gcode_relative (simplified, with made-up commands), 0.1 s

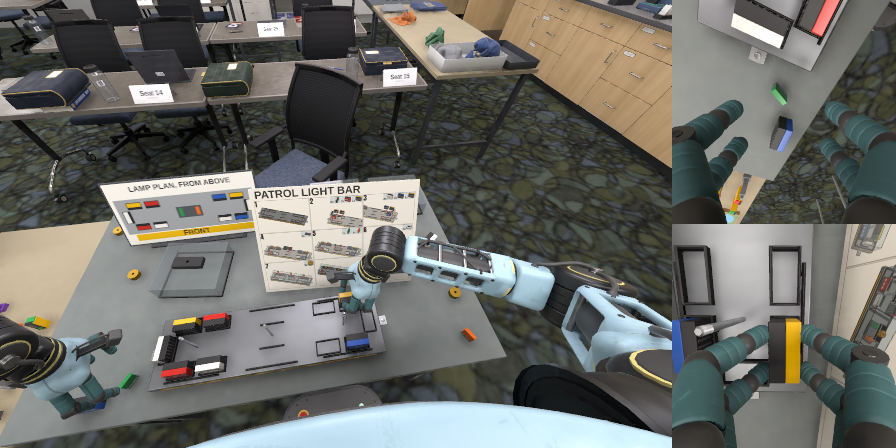R 352 -83 924, -1 26 -97, 100 1 -1, 20, tips 19 -18 130, 19 19 131, -19 19 130, -19 -18 130. L 252 430 978, -1 10 -100, -92 -38 -3, 66, tips 19 41 131, 19 -41 131, -19 -41 131, -19 41 131. Base. Camera 126 -10 1535, 60 -9 -79, -15 -99 0

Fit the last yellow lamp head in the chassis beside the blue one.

T1 G91 G1 X0.0 Y0.0 Z0.0 A0.0 B0.0 C0.0 S5.4
T2 G91 G1 X-6.2 Y19.0 Z-12.8 A0.4 B0.5 C-4.2 S66.2
